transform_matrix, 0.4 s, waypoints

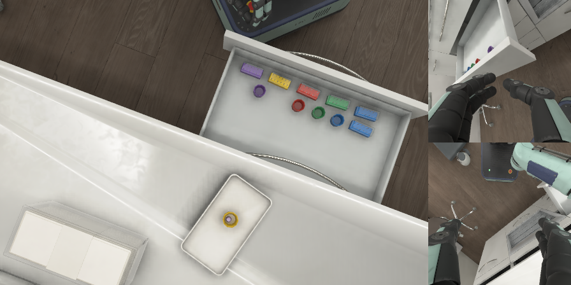R 532 19 499, 0 0 -100, 0 100 0, 152, tips 0 -92 177, 15 90 178, -15 90 178. L 303 318 87, 0 78 -63, 43 -57 -70, 13, tips 0 18 177, 15 -17 178, -15 -18 178. Camera 571 656 1218, -4 -7 -100, -91 41 1
right matrix: -1.000 -0.001 0.000 0.532 -0.001 1.000 0.000 0.019 0.000 0.000 -1.000 0.499; gripper: 0.152; thumb: 0.000 -0.092 0.177; index: 0.015 0.090 0.178; middle: -0.015 0.090 0.178
left matrix: 0.903 0.431 0.002 0.303 0.269 -0.568 0.778 0.318 0.336 -0.701 -0.628 0.087; gripper: 0.013; thumb: 0.000 0.018 0.177; index: 0.015 -0.017 0.178; middle: -0.015 -0.018 0.178

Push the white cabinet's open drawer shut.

right matrix: -1.000 -0.001 0.000 0.532 -0.001 1.000 0.000 0.018 0.000 0.000 -1.000 0.499
left matrix: 0.904 0.427 0.032 0.301 0.233 -0.552 0.801 0.339 0.359 -0.716 -0.598 0.060
